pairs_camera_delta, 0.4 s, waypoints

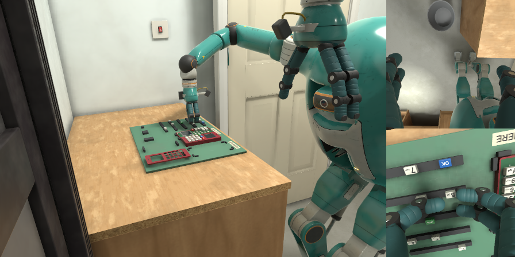R -4 -24 1057, 7 96 28, 21 26 -94, 13, tips 0 -16 130, 12 15 131, -12 14 131. L 203 -50 443, 5 94 34, -31 -31 90, 126, tips 0 75 145, 12 -74 147, -12 -74 147. Base. Camera 354, -5 -94 -33

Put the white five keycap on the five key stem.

R: position x=+0 y=+5 z=+1 rotation rx=-0.5 ry=-0.4 rz=+0.1 grip=+1 thumb thumb_x=+0 thumb_y=+0 thumb_z=+0 index index_x=+0 index_y=+0 index_z=+0 middle middle_x=+0 middle_y=+0 middle_z=+0 | L: position x=+0 y=+0 z=+0
